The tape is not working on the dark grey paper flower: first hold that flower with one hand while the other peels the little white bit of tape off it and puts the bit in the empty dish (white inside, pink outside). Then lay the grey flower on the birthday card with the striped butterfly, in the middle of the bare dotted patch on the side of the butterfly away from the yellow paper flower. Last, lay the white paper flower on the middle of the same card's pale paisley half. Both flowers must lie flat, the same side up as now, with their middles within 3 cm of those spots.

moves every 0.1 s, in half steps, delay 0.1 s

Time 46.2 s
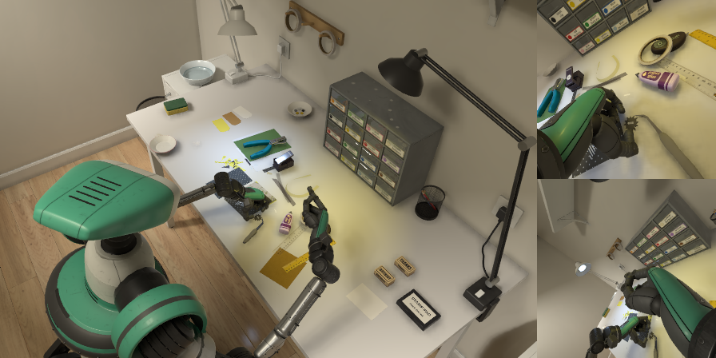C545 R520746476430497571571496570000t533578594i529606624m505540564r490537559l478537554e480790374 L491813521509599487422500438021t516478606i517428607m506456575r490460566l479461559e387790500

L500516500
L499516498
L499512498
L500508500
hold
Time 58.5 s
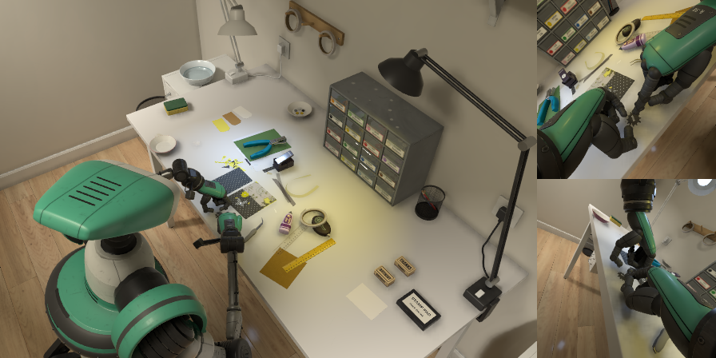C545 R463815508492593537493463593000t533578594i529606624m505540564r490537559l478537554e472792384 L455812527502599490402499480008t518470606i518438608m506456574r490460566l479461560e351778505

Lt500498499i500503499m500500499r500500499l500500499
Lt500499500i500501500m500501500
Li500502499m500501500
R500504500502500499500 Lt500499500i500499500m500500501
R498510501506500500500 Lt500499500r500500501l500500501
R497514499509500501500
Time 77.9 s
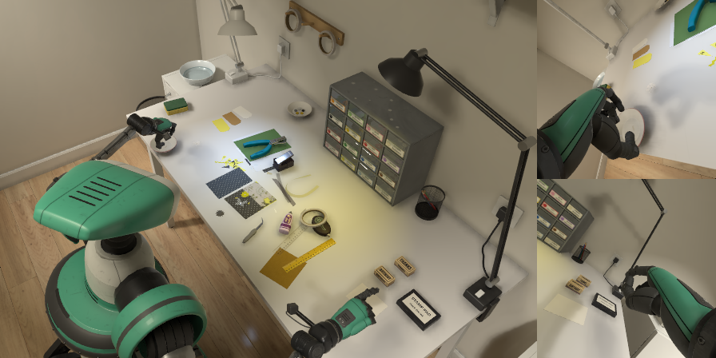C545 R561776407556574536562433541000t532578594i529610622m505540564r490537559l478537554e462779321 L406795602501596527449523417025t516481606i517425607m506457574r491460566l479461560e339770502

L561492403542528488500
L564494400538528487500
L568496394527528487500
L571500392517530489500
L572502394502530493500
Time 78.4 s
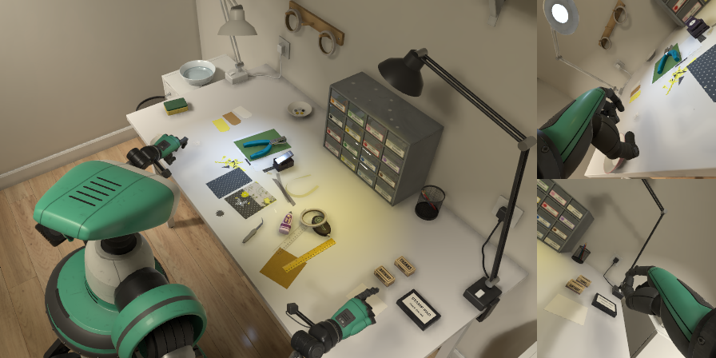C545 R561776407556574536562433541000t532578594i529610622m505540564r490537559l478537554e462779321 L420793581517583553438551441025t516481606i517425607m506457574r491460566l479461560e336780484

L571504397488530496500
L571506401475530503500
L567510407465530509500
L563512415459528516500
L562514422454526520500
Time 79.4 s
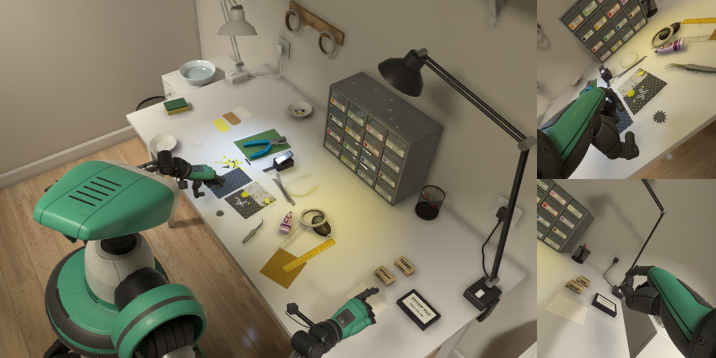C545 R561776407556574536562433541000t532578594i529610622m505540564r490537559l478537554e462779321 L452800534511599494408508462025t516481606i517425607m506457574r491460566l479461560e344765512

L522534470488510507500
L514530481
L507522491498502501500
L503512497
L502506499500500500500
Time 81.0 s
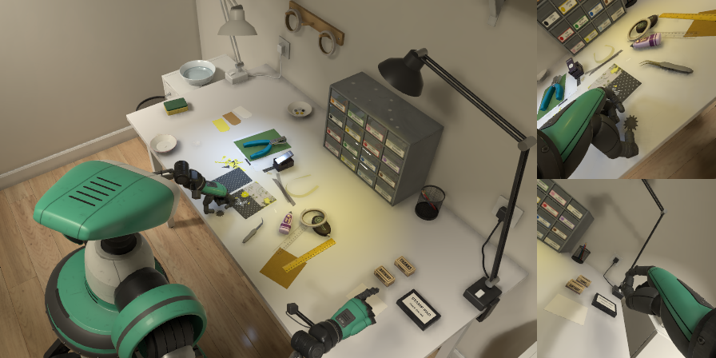C545 R561776407556574536562433541000t532578594i529610622m505540564r490537559l478537554e462778321 L458812527505599485407500464021t516479606i517428607m506456573r491460565l479461559e349769512

L498514501t500501501i500499501l500500501
L497514499
L500512500
hold
L499506498500500500500
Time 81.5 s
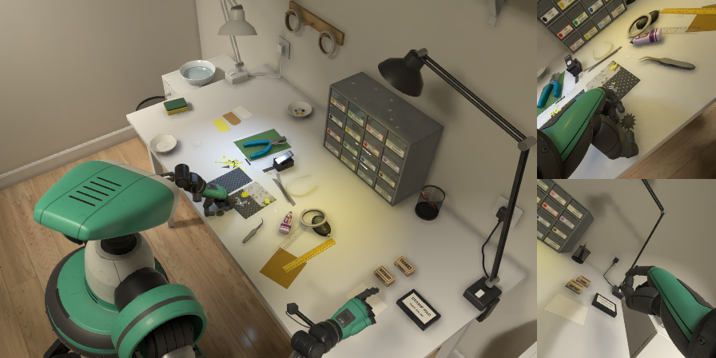C545 R561776407556574536562433540000t532578594i529610622m505540564r490537559l478537554e462778321 L458815527506599485407500463022t516479606i517428607m506457574r491460566l479461560e349770511

hold
hold
hold
Lt501495500i500504501
L500504500
Li501505500
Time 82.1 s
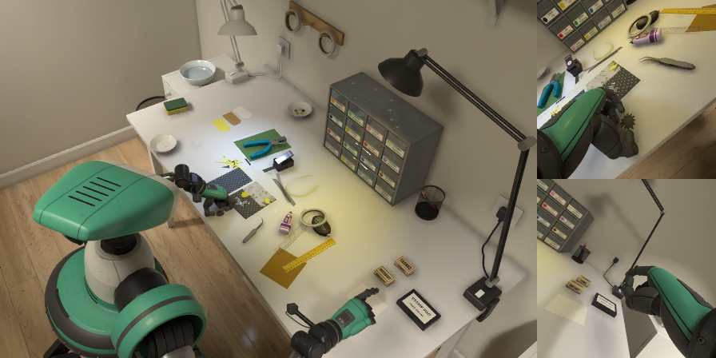C545 R561776407556574536562433540000t532578594i529610622m505540564r490537559l478537554e462778321 L458815527506599486407500463018t517476606i517430607m506457574r491460566l479461560e349770511

Li500505500
Li500505500
Lt500498500i500504500
Lt500497500i500504500
Lt500498500i500500501
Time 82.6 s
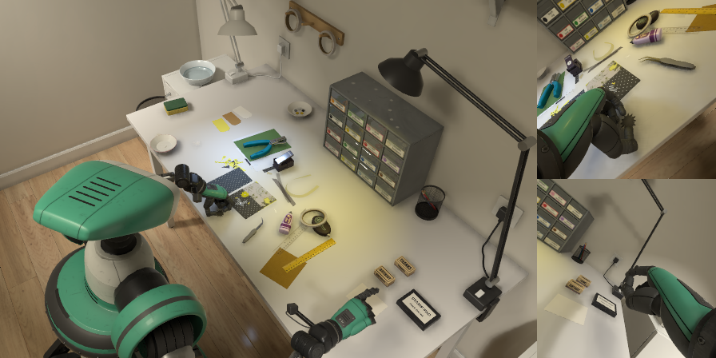C545 R561776407556574536562433540000t532578594i529610622m505540564r490537559l478537554e462778321 L458815527506599486407500463013t517474606i518435608m506457574r491460566l479461560e349770511

Lt500499500i500502500m500500499r500500499
Lt500497498i501504498m500500497r500500497l500500497
Ll501500497
Lt500495498i501506498m500500497r500500497
Lt500497500i500504500m500500497r499500497l501499498
Lm500500497l500500498
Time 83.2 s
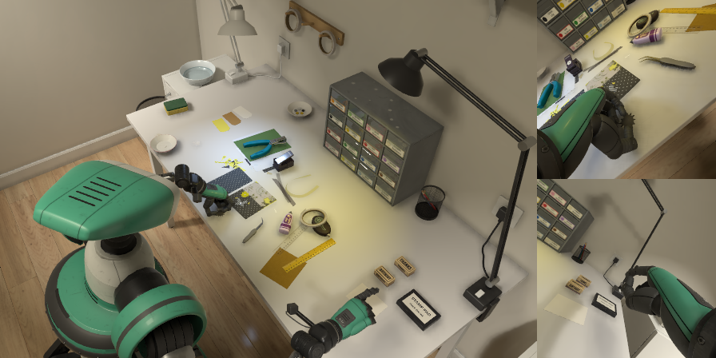C545 R561776407556574536562433540000t532578594i529610622m505540564r490537559l478537554e462778321 L458815527506599485407500463010t517472606i518436607m506456571r491460563l479461557e349770511

Lm500500497r500500497l500500498
Lt500496499i501505499m500500497r500500497l500500498
hold
Lt500495498i501506498m500500497r500499498l500499498
hold
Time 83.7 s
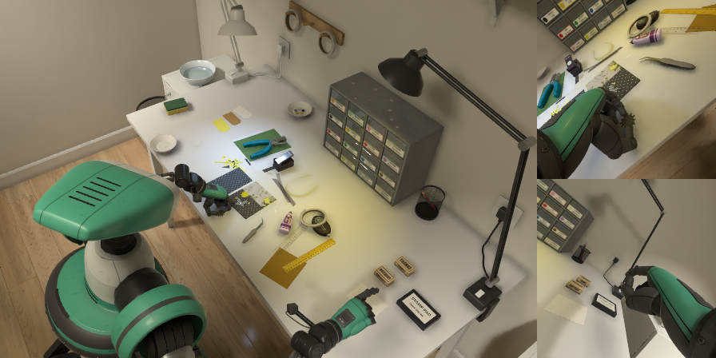C545 R561776407556574536562433540000t532578594i529610622m505540564r490537559l478537554e462778321 L458815527506599486407500463010t518471607i518437608m506456565r490460559l478460553e349770511

hold
L499498498m500499498r500499498l500499498
L499490498
L500484500
L501482502m500499499r499499499
L500488500
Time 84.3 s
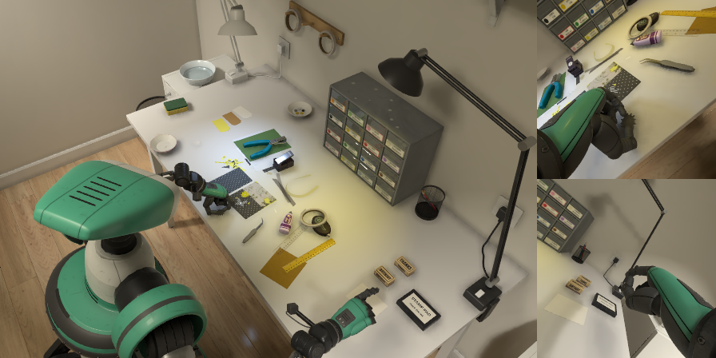C545 R561776407556574536562433540000t532578594i529610622m505540564r490537559l478537554e462779321 L458813527506599485407500463010t518471607i518437608m506455563r490458556l478458551e349769512

hold
hold
hold
L512470502502496499500
L528444506503492497500
L560440511505484496500
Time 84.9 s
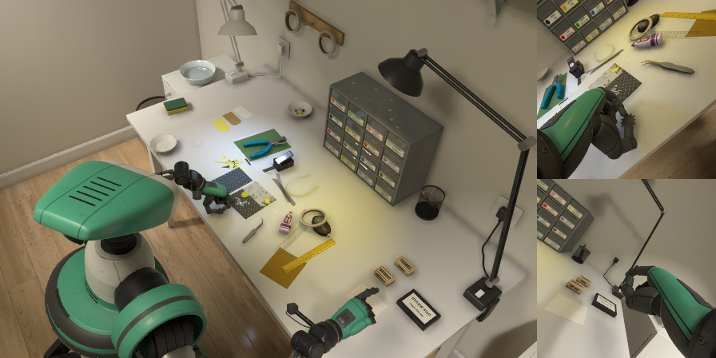C545 R561776407556574536562433541000t532578594i529610622m505540564r490537559l478537554e462778321 L460809527506599486408500461010t518471607i518437608m506455562r490458556l478458551e351769513

L586464511505478496500
L602500514502474499500
L597532511497476503500
L569550507498484505500
L536552503501492502500
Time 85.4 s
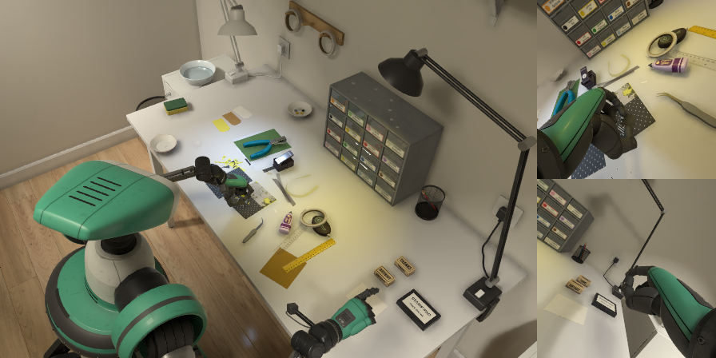C545 R561777407556574536562433541000t532578594i529610622m505540564r490537559l478537554e462779321 L481807530508599488416500445010t518471607i518437608m506455562r490458556l478458551e375779514

L509542501
L500526500500498500500
L500512500
L500508500
hold
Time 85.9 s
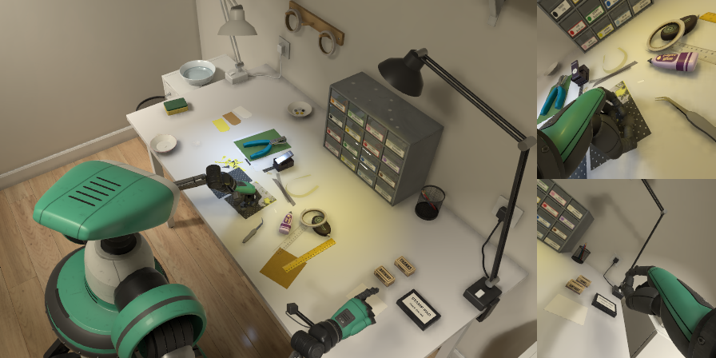C545 R561776407556574536562433540000t532578594i529610622m505540564r490537559l478537554e462778321 L484814531508599488418500443010t518471607i518437608m506455562r490458556l478458551e376781512

hold
hold
Lt500497499i501504499m500501501r500499500l500500501
Lt499505503i499496501m500501505r500502502l501502502
Lt498512503i498486502m500501508r500501505l500501504
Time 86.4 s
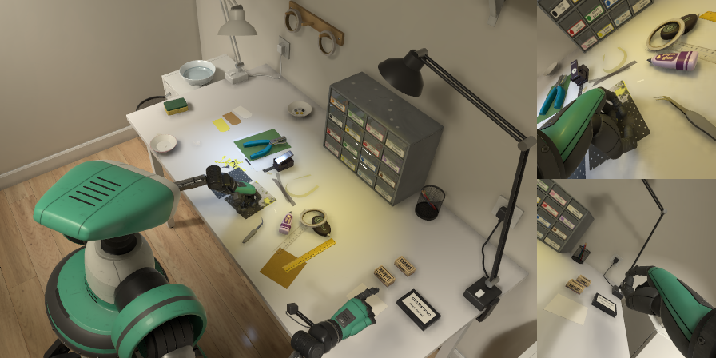C545 R561776407556574536562433540000t532578594i529610622m505540564r490537559l478537554e462778321 L483814530508599488418500443010t517472607i518436608m506456564r490458557l478459552e376781512

Lt497513503i497483502m500499508r500502509l501502505
Lt497513502i498486501m500500506
Lt498512500i499491501m500501505l500500502
Lt499510500i499494501m500501503r500500502l500500502
Lt499508500
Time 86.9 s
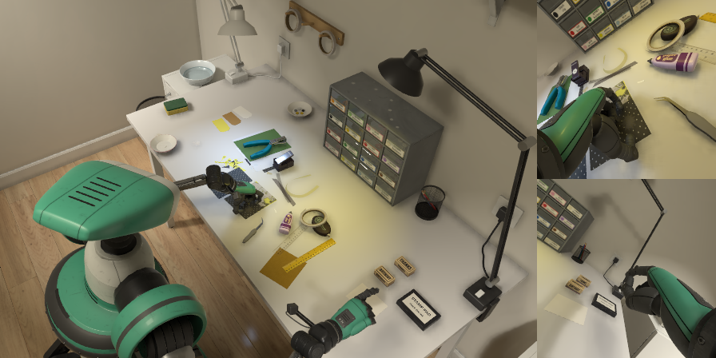C545 R561776407556574536562433540000t532578594i529610622m505540564r490537559l478537554e462778321 L483814530508599488418500443035t514488609i515420610m506457574r490460565l478460557e376780512

Lt500505500i499496501l501501502
Ll501500502
Lt501501501
Lt502500501
Lt502499501i500499501
Lt502498501
Li500500501
Lt502498500
Lt501498500i499501501
Lt501498500i500501501
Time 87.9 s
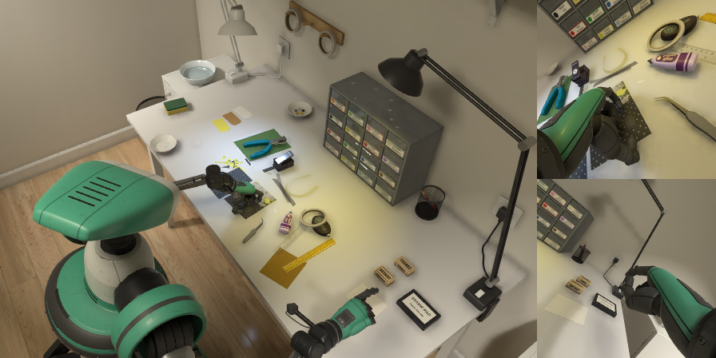C545 R561776407556574536562433540000t532578594i529610622m505540564r490537559l478537554e462778321 L483814531508599488418500443036t517488609i515418610m506456574r490460566l479461560e376780512

L500504500i500501501
L499498498t500499500i500501501
L498490501t499499500
L497476503t498500500i500502500
L497468508
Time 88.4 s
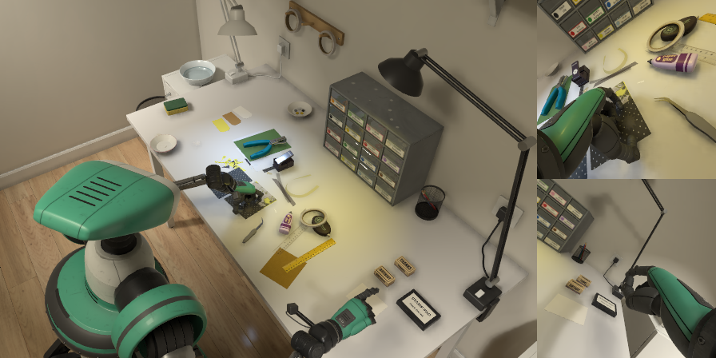C545 R561777407556574536562433541000t532578594i529610622m505540564r490537559l478537554e462779321 L483812531508599488418500443034t517486609i515419611m506456574r490460566l479461560e376780513

L495468509
L494478507i500500499
hold
hold
hold
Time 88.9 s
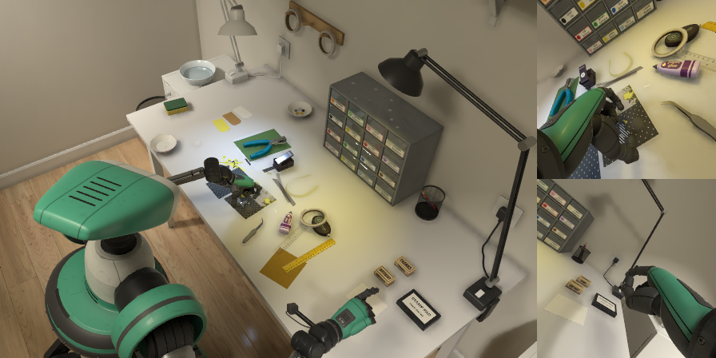C545 R561776407556574536562433541000t532578594i529610622m505540564r490537559l478537554e462778321 L482807532508599488418500443034t515487609i515420610m506456574r490460566l479461560e376779514

L498486505t501495497i501505497
L493470514501500497500
L477456535507496491500t500499500i500501500
L461456554513490484500t500496499i500503499m500500498r500500499l500500499
L450462569524486473500t500499500i500501500m500501500r501500500l500501500
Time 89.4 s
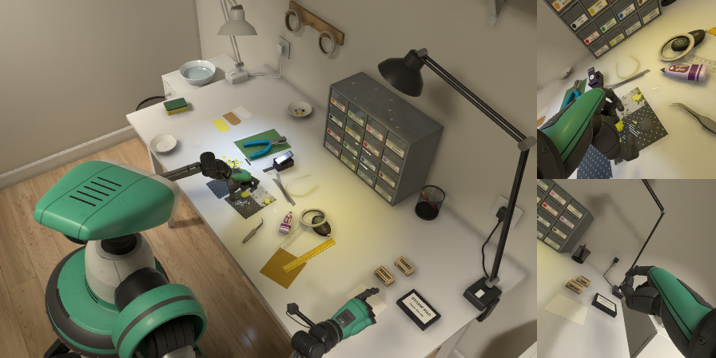C545 R561777407556574536562433540000t532578594i529610622m505540564r490537559l478537554e462778321 L478800539514599493420507441028t516483608i516423608m506456574r490460566l479461560e370776516

L445472573534486465500m500500501r501500500
L442480577539486463500m500500501r500500501
L440484582542484464500r499500500
L435488590540484471500l500499500
L431494598537482479500
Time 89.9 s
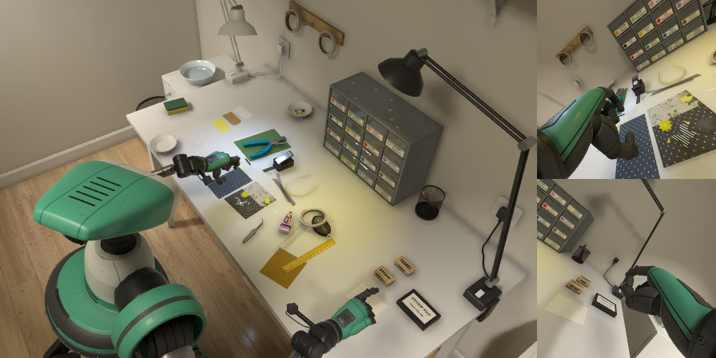C545 R561776407556574536562433540000t532578594i529610622m505540564r490537559l478537554e462778320 L465794560540588527436548440026t516482607i516425608m506456574r490460566l479461560e349776506

L430498607528482489500
L430500611518482497500
L429500614505482507500
L431504613490480513500
L434506612475482518500
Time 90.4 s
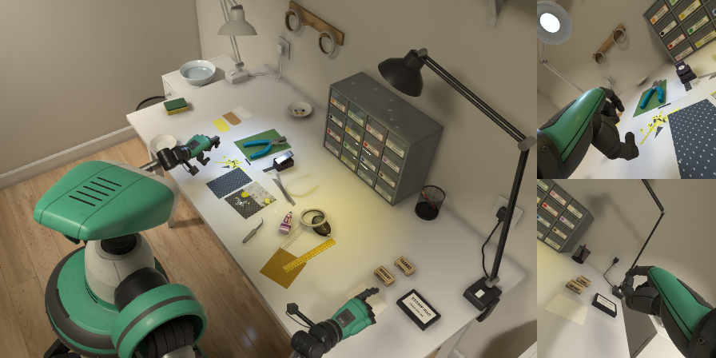C545 R561776407556574536562433541000t532578594i529610622m505540564r490537559l478537554e462778321 L447793589535584542445555437026t516482607i516425608m506456574r490460566l478461560e345772507

L440508605463484521500
L448508591461486520500
L455510578460486518500
L459510570462486517500
L460512567461484515500e573504533
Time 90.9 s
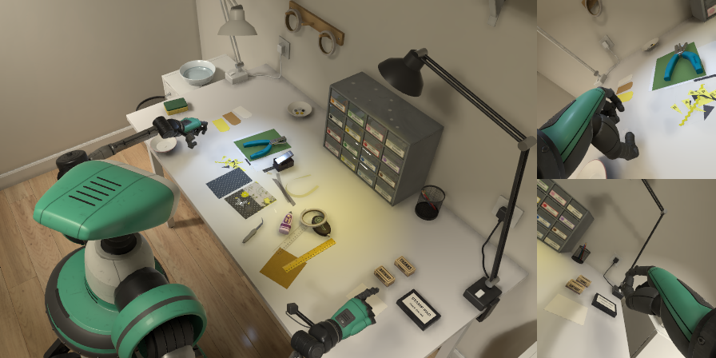C545 R561776407556574536562433540000t532578594i529610622m505540564r490537559l478537554e462778321 L434797610517597515448521417026t516482607i516425608m506456574r490460566l478461560e352750524

L466520561462486513500e595536523
L476530548471490509500e594536515
L482532537485494506500
L487530522494496502500
L494522511
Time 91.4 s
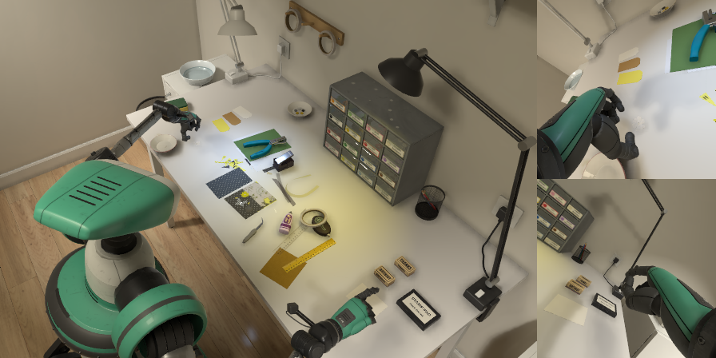C545 R561776407556574536562433541000t532578594i529610622m505540564r490537559l478537554e462778321 L426803621510599495454500411026t516482607i516425608m506456574r490460566l478461560e370756528

L500512504
L501504502
hold
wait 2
L500500500
L502502499t500497499i500502500
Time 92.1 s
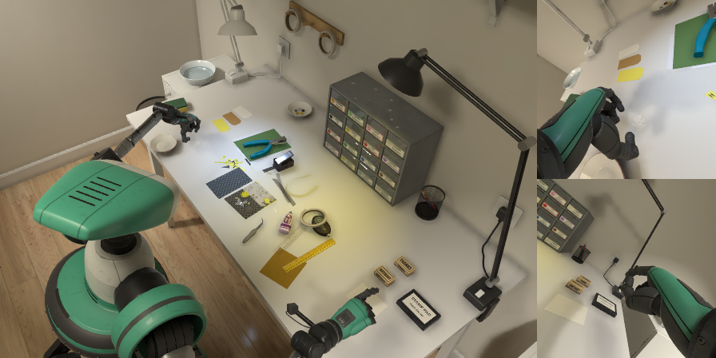C545 R561776407556574536562433541000t532578594i529610622m505540564r490537559l478537554e462778321 L426805622510599495454500411026t516482607i516425608m506456574r490460566l478461560e371756528

L504510499i500503499m500500499r500500499l501500499
L508520499i500502500m500500499r501500500l501500500
L511530500i500502500
L513532499t501497499i501504499m500500497r500499498l500500498
L506526500t500501500i500501500m500500501r499500500l500501500
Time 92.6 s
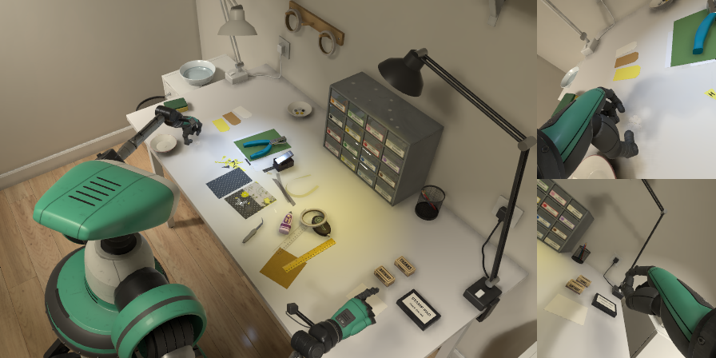C545 R561776407556574536562433541000t532578594i529610622m505540564r490537559l478537554e462778321 L428811622510599495455500411021t516478606i517429607m506456573r491460566l479461559e374758528

L502520499t501501500i500499500l500500501
L500516500r500500501
L502516499
L500514500
L499512498501502502500
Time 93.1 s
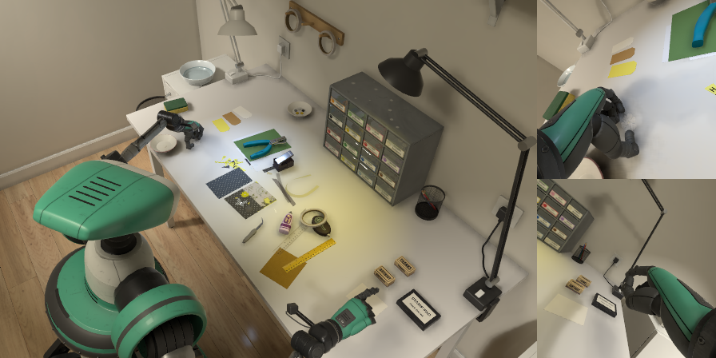C545 R561776407556574536562433541000t532578594i529610622m505540564r490537559l478537554e462778321 L429815622510599495455500411022t517479606i517428607m506456574r490460566l479461560e376759528

L499508498
hold
Lt499500501i499499501
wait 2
L500506500t500495500i500504501
L500504500
hold
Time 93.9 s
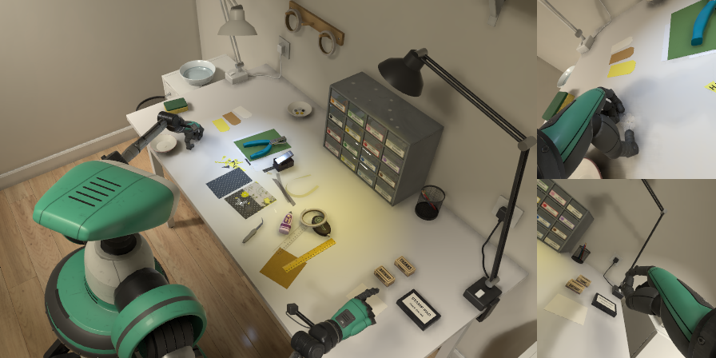C545 R561777407556574536562433540000t532578594i529610622m505540564r490537559l478537554e462778321 L429815622509599496454500411017t517476606i517430607m506456574r490460566l479461560e376759528

Li500504500
Li500504500
Lt500499501i500504501
Lt500502500i500500501
Lt500498499i500503499m500500498r500500499l500500498
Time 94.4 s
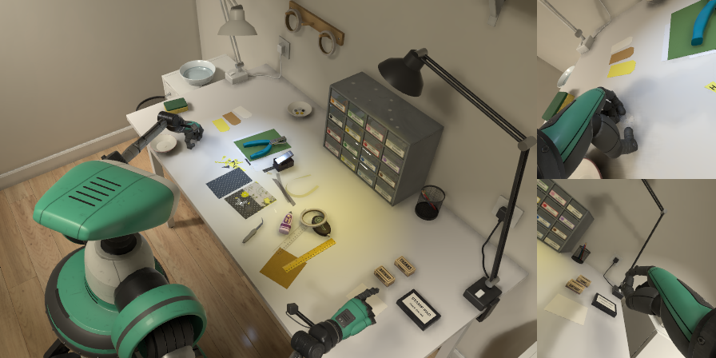C545 R561776407556574536562433540000t532578594i529610622m505540564r490537559l478537554e462778321 L429815622509600496454500411014t517474606i517434607m506456574r490460566l479461560e376759528

Lt500497499m500500497r500500497
Lt501496499i501504499m500500497l501500497
Lm500500497r500500497
Lm500500497r500500497l501499497
Lm500500497
Lm500500497r500500497l500500498
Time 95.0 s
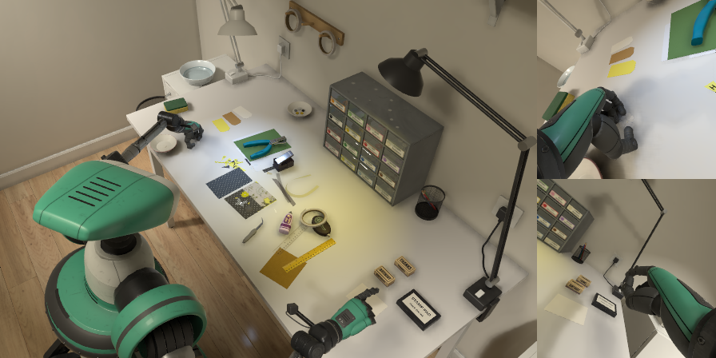C545 R561776407556574536562433540000t532578594i529610622m505540564r490537559l478537554e462778321 L429815622509600496454500411012t518472606i518435607m506456570r490460562l479460556e376759528

Lm500500497r500499498l500500498
hold
hold
L499498498
L499492498
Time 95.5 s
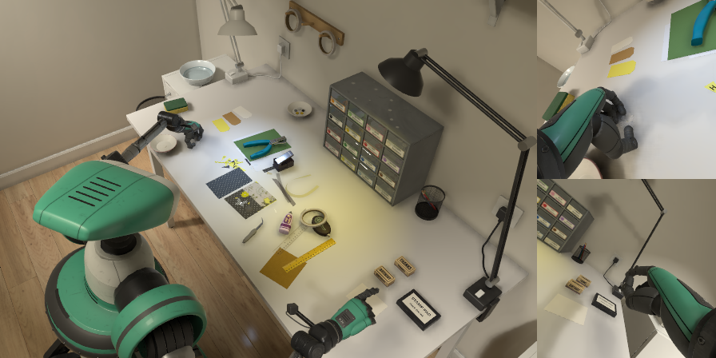C545 R561776407556574536562433540000t532578594i529610622m505540564r490537559l478537554e462778321 L429815622509600496454500411011t518472606i518435607m506456566r490459559l479460554e376759528

L500486500
L498482501
hold
L500494500
hold
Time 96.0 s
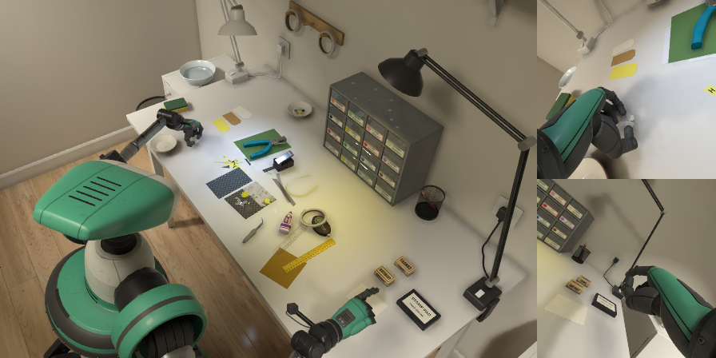C545 R561776407556574536562433540000t532578594i529610622m505540564r490537559l478537554e462778321 L429812622509600495454500411011t518471606i518435608m506456566r490459559l479460553e375759528

hold
hold
L501486497
L506470493
L520452475507502497500
L536444456515504494500
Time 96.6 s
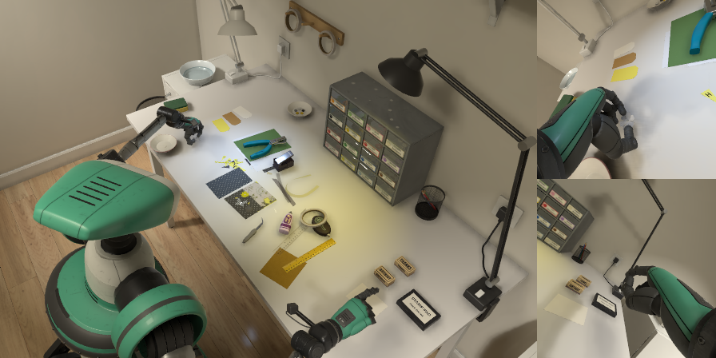C545 R561776407556574536562433541000t532578594i529610622m505540564r490537559l478537554e462778321 L431807620509600497453502412011t518471606i518435608m506456566r490459559l479460553e371758527

L547450439530506488500
L556460429541510484500
L563474419544512481500
L568480415543512479500
L572488411538512476500
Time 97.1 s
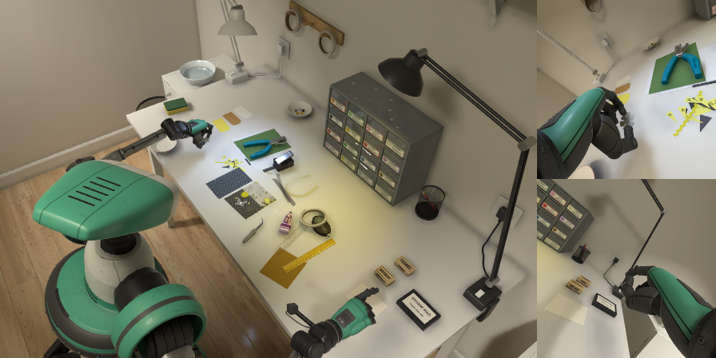C545 R561776407556574536562433540000t532578594i529610622m505540564r490537559l478537554e462778321 L445797603523593528449536421011t518471606i518435608m506456566r490459559l479460553e353762520

L575490408532512477500
L577492407521512481500
L579496406509512486500
L584502409495512493500
L585508411482512503500
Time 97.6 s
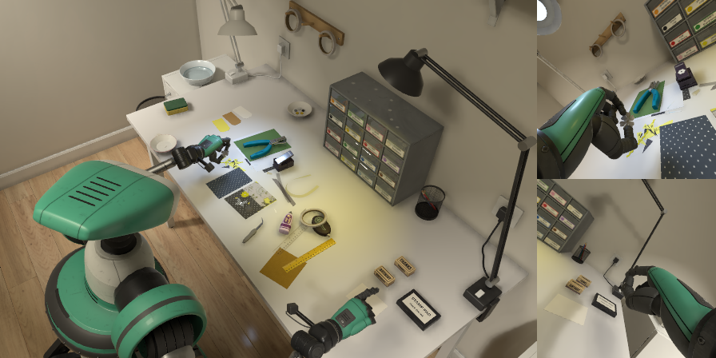C545 R561776407556574536562433541000t532578594i529610622m505540564r490537559l478537554e462778321 L465796580539584537449553433011t518471606i518435608m506456566r490459559l479460553e358778508

L581510416473512513500
L576514421466512522500
L571520429462510530500
L567524435462510534500
L559530442464510534500
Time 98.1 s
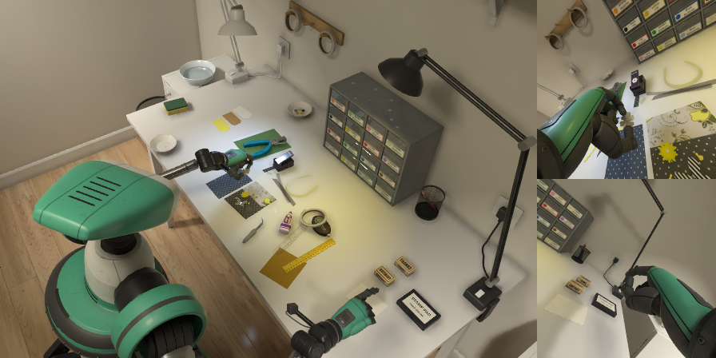C545 R561776407556574536562433541000t532578594i529610622m505540564r490537559l478537554e462778321 L484801559523597508435521427011t518471606i518435608m506456566r490459559l479460553e377778514

L551536450469510531500
L540542460480508521500
L529544469491506510500
L514538482
L506526493
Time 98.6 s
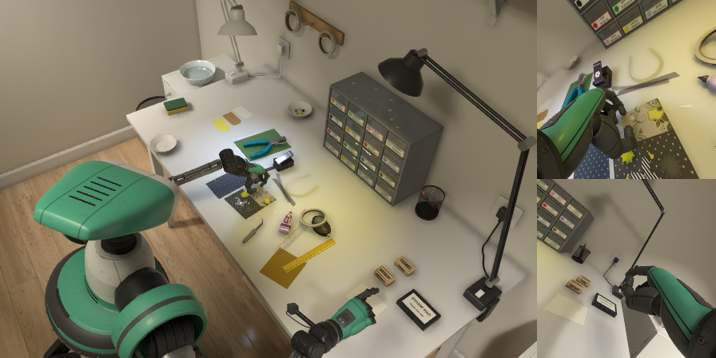C545 R561777407556574536562433540000t532578594i529610622m505540564r490537559l478537554e462778321 L493811549507599492429499430011t518471606i518435608m506456566r490459559l479460553e391779513

L500518500
L500514500
L498512501
hold
L498504501
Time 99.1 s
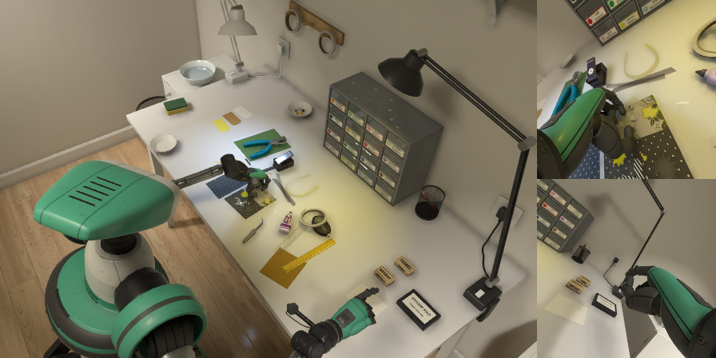C545 R561776407556574536562433540000t532578594i529610622m505540564r490537559l478537554e462778321 L493814549507599492429500430011t518471606i518435607m506456566r490459559l479460553e391779513

hold
hold
Lt499500500i500502499l500499500
Lt499506503i499495501m500500503r500500502l500500502
Lt498510503i498488503m500500506r500501504l500501504
Lt497512503i497485503m500500507l500501502
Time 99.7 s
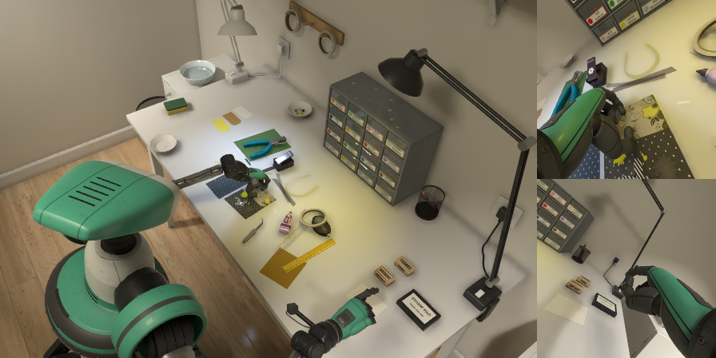C545 R561776407556574536562433541000t532578594i529610622m505540564r490537559l478537554e462778321 L493814549507599492429500430016t517475607i517431608m506457569r490459561l478460555e391780513

Lt498512502i498487502m500500505l500500502
Lt498511501i498489502m500500503r500500502l500500502
Lt499510501
Li499494502r500500502
Lr500500502l501500501
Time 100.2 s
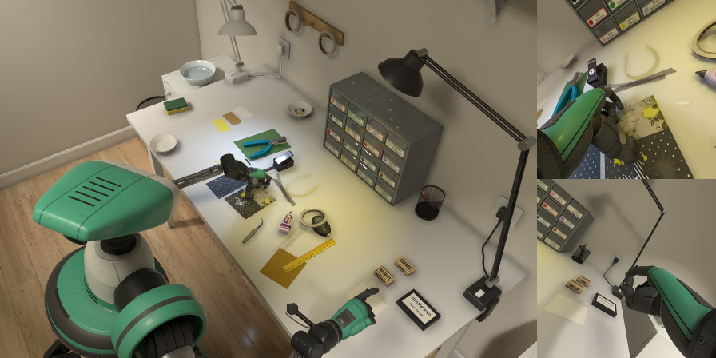C545 R561776407556574536562433540000t532578594i529610622m505540564r490537559l478537554e462778321 L493814549508599492429500430036t514488609i515418610m506457574r490460564l478461558e391779513

Li500502500
Lt500503501i500504499
Lt501502501i501504499l500500501
Lt502502502
Li500501500
Lt502501502
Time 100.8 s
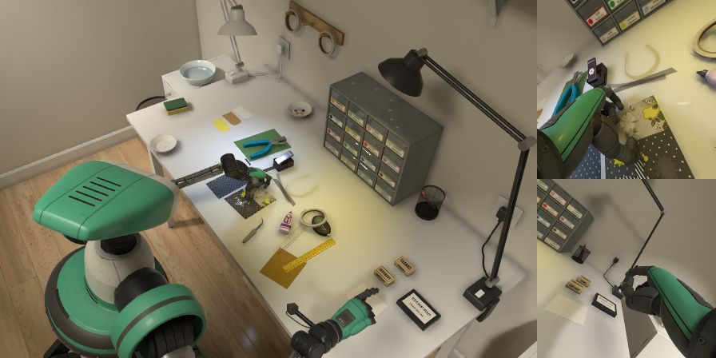C545 R561776407556574536562433540000t532578594i529610622m505540564r490537559l478537554e462778321 L493814549507599492429499430036t515488609i515419610m506457574r490460566l479461560e391779513

hold
Lt501501502i500501500
Lt501500502
L499504498i500502500
L499500498
L498492501t501500501
L497478503
L496468506t500499500i500499500
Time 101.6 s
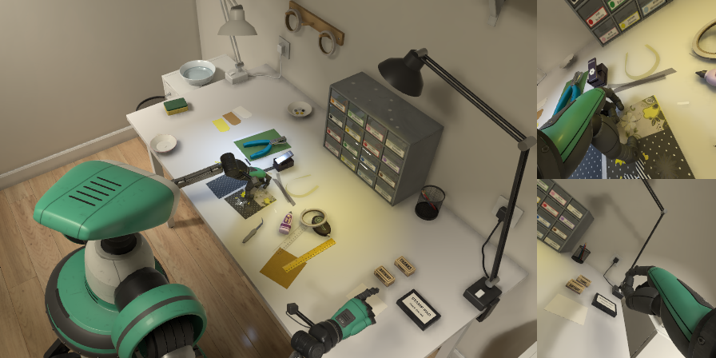C545 R561777407556574536562433541000t532578594i529610622m505540564r490537559l478537554e462778321 L492812549507599492429499430034t516488611i515420610m506457574r490460566l479461560e391779513

L494468507t499499499
L493478505
L497488503
hold
hold
